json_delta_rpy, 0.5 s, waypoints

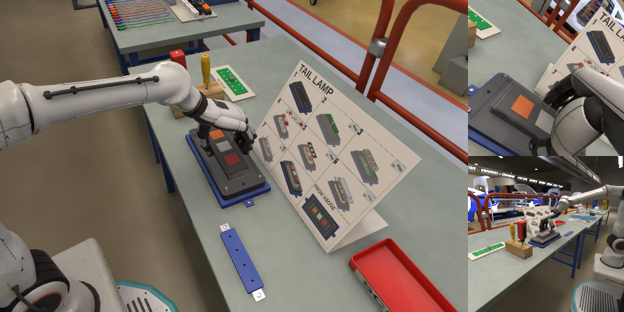R 604 117 920, 0 0 -100, 99 -13 0, 65, tips 22 23 176, 30 109 178, 6 109 178, -18 109 173, -39 107 155. Base. Camera 269 -429 1533, 39 58 -72, 83 -56 0

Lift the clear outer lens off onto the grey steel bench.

{"arm": {"position": {"x": -0.2, "y": -0.2, "z": 9.2}, "rotation": {"roll": -0.1, "pitch": 0.0, "yaw": 0.9}, "grip": 0.36, "thumb": {"thumb_x": 1.0, "thumb_y": 19.9, "thumb_z": -3.1}, "index": {"index_x": -0.2, "index_y": -11.6, "index_z": -1.3}, "middle": {"middle_x": 0.1, "middle_y": -6.3, "middle_z": -1.2}, "ring": {"ring_x": 0.1, "ring_y": -3.3, "ring_z": -0.8}, "little": {"little_x": 0.0, "little_y": -0.2, "little_z": 0.0}}, "base": {"forward": -0.1, "left": 0.1, "turn_left": 0.0}}
